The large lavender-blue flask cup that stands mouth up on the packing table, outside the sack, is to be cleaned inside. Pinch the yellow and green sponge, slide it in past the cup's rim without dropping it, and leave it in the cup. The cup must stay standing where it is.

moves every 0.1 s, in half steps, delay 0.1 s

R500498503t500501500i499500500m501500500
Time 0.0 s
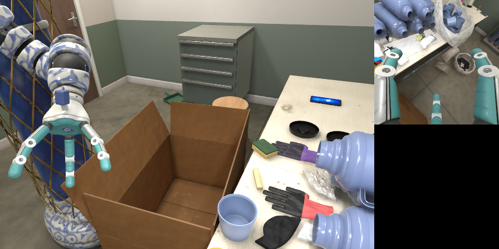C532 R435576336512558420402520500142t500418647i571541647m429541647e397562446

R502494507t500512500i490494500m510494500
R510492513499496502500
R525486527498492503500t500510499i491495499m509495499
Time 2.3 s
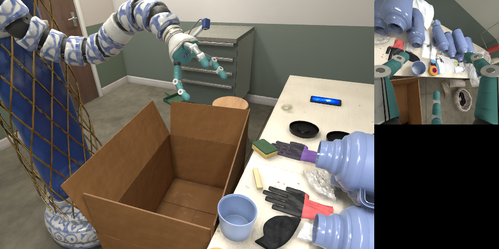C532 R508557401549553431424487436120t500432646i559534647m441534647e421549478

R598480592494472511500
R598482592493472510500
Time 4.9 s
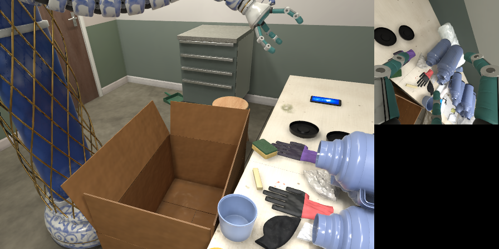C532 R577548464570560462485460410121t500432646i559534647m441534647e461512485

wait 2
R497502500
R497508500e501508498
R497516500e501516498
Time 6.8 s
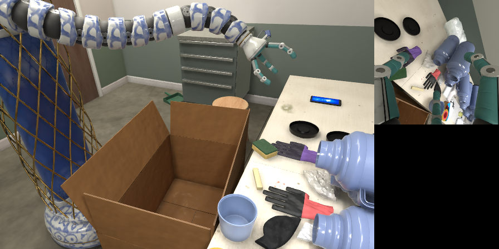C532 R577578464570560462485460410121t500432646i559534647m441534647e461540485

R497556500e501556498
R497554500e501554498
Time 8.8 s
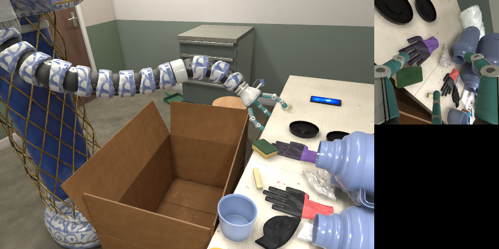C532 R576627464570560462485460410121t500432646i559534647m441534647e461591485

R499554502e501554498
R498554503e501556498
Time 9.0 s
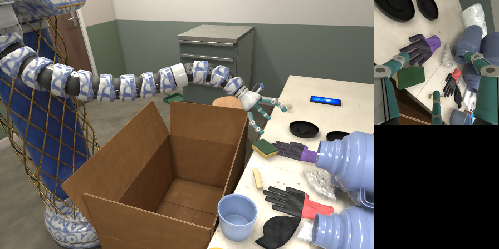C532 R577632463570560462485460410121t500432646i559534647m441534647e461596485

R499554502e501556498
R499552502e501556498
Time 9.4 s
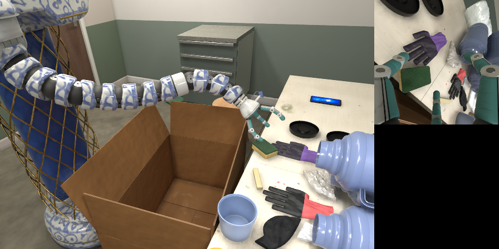C532 R576641464570560462485460410121t500432646i559534647m441534647e461605485

R498534499e501540498
R499526502e503530500
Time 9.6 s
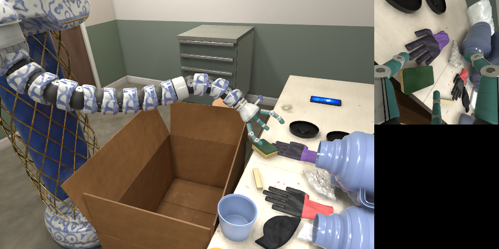C532 R576644464570560462485460410121t500432646i559534647m441534647e461607485

R500518500e503518500
hold
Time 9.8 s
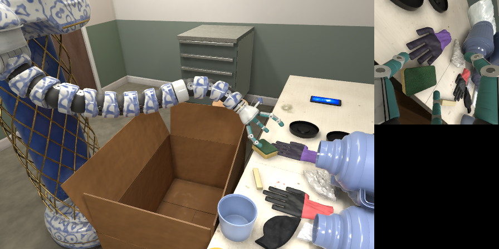C532 R576647464570560462485460410121t500432646i559534647m441534647e461611485

hold
hold
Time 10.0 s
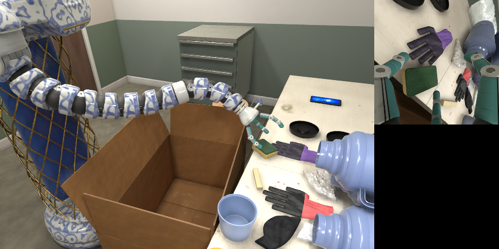C532 R577648463570560462485460410121t500432646i559534647m441534647e461612485

R499504494
R501510486
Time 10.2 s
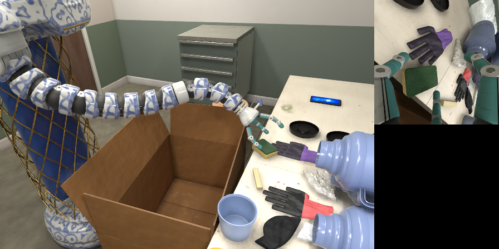C532 R577648464570560462485460410121t500432646i559534647m441534647e461612485

R502524481
R502538481
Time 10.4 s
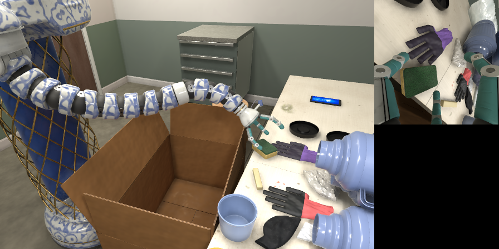C532 R577649462570560462484460410121t500432646i559534647m441534647e461612484

R500542487500498500500
R499540492t500501500i499500500m501500500
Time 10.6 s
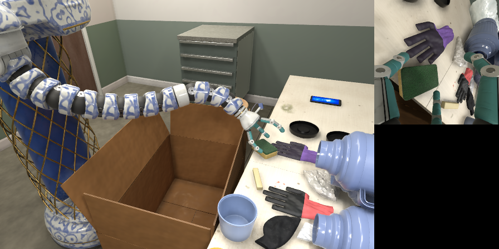C532 R577653460570560461485460410121t500432646i559534647m441534647e461613483

R491528496
R482520497500500503500t500506500i496498500m504498500
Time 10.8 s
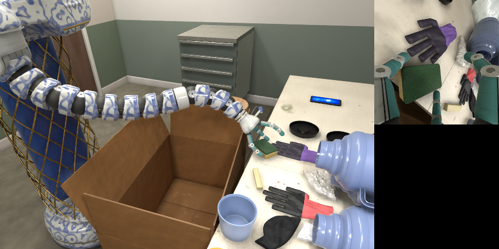C532 R577656460570560462485460409120t500432646i559534647m441534647e461615482

R476512502502500504500i496497500
R474510505504500508500t500504500i496497500m504497500
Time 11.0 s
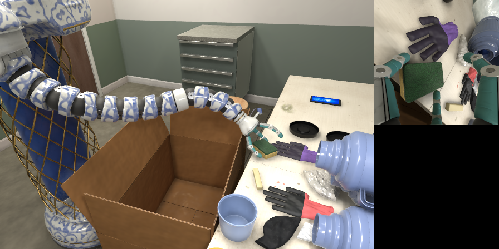C532 R575658459570561462486460409113t500436646i556533647m444533647e459617482

R473508509506500509500i496497500m504497500
R472504507507500510500t500506500i495498500m504497500
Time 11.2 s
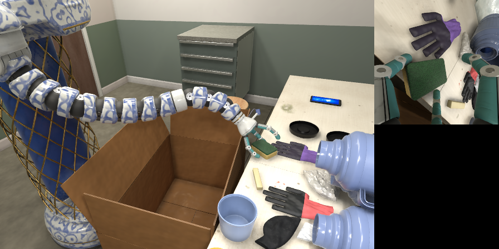C532 R573659460569563463486461409110t500437646i555531647m445532647e459618482

R470502503506500512500t500502500i495498500m505498500
R471500495506500512500t500502500i496498500m504498500
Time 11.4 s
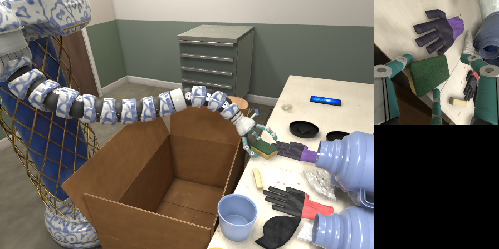C532 R571659461567565464488463408104t500440646i552530647m447530647e458618482

R474500495504500511500t500501500
R479500494504500508500t500503500
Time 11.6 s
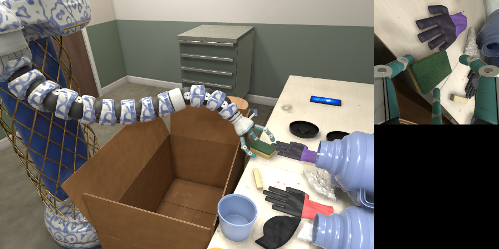C532 R568659460564568466489464407101t500440647i550529647m450529647e457618481

R486500495t500499500i498499500m502499500
Rt500499500i498498500m502499500
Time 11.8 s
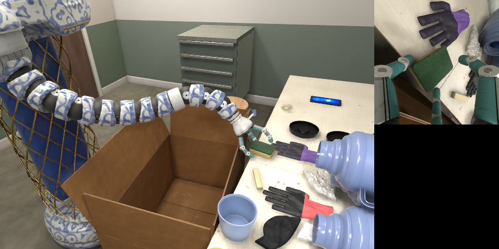C532 R566660460563570466490464407098t500442647i549528647m451528647e456618481

Rt500502500i500499500m501500500
Ri501500500
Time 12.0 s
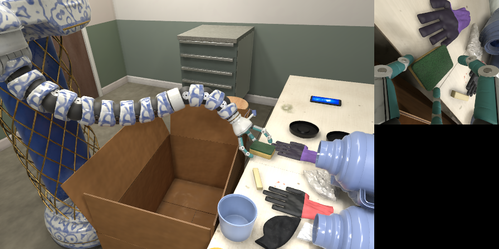C532 R566660459562571466490465407097t500441646i548527646m452528647e456618480

Ri501501500
Rm499500500
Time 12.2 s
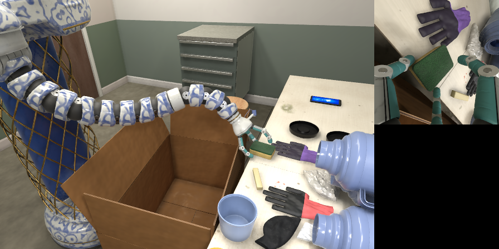C532 R566660459562571466490465407096t500443646i549528647m452528647e456618480

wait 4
R500498503500502500500
R501498506500504500500i499500500m501500500
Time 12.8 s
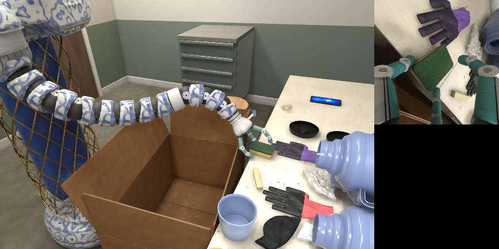C532 R566660459562571466490465407097t500444646i549528647m451528647e456618480

R502498511500508500500t500501500i498499500m502499500
R501498516500510500500t500504500i496498500m504498500
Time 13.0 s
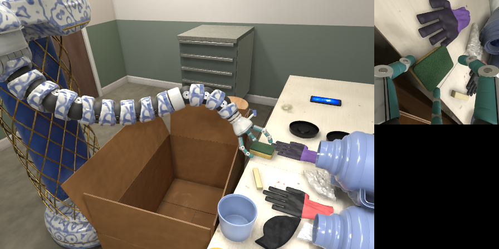C532 R567660460562571466489465407096t500444646i549528647m451528647e457618481

R499498517500510500500t500512500i490494500m510494500
R499498514i489494500m510494500
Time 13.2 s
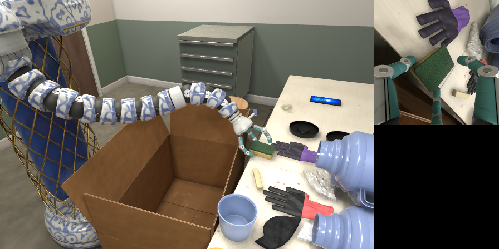C532 R567660461561571464486465407091t500446647i546527646m454527646e457617482

Rt500510500i496497500m504497500
R499500504500502500500t500504500i496497500m504497500
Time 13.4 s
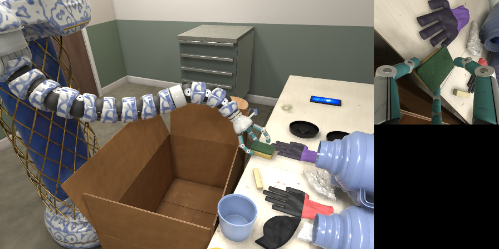C532 R567660462560571463484465408075t500454647i539523647m460523647e458616483

Rt500501500i499499500m502499500
Ri498499500m503498500
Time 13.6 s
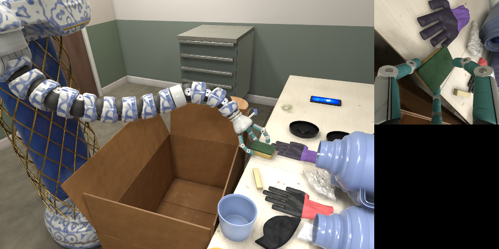C532 R567660462560571462484465408073t500456647i539522647m461523647e458616484

R497498500t500501500i498499500
hold
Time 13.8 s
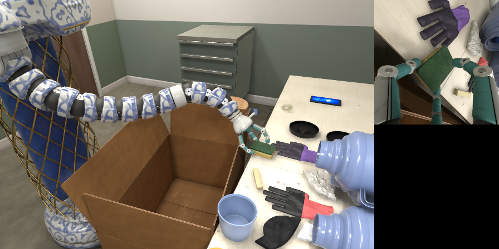C532 R567660462560571462483465408072t500456647i537521647m462522647e458616484

hold
Rm502498500
hold
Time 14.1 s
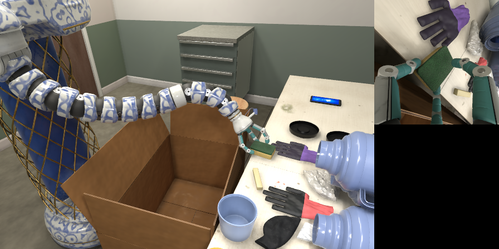C532 R567660462560571462483465408070t500456647i537521647m463522647e458616484

Rt500502500i499500500
R499494502
R499488502m502499500
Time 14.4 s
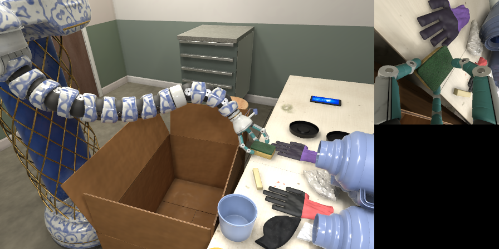C532 R567660462560571462483465408069t500457647i536521647m463522647e458616484

R499472502i499499500
R499454502
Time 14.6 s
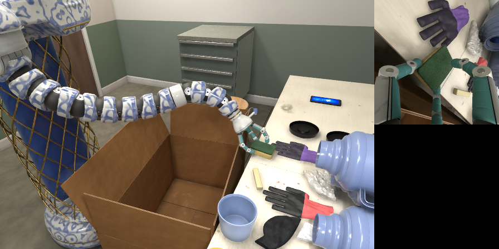C532 R567659462560571462483465408069t500457647i536521647m463522647e458616484

R498430499
R497410498t500502500
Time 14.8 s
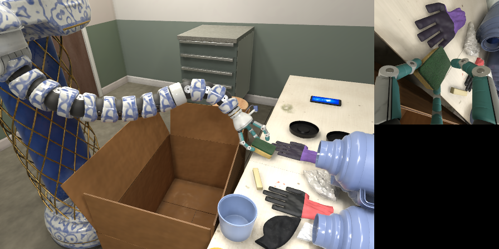C532 R567653462560571462483465408068t500457647i535520647m463522647e458613484

R495396494
R494388488
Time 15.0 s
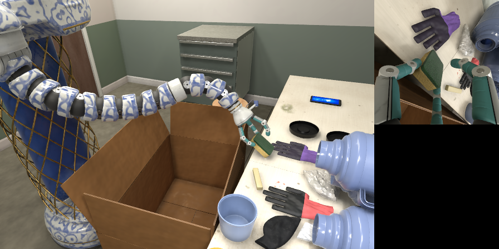C532 R566645461560571462484465408068t500458647i535520647m463522647e459609484

R492394481499500502500
R488412476m502498500
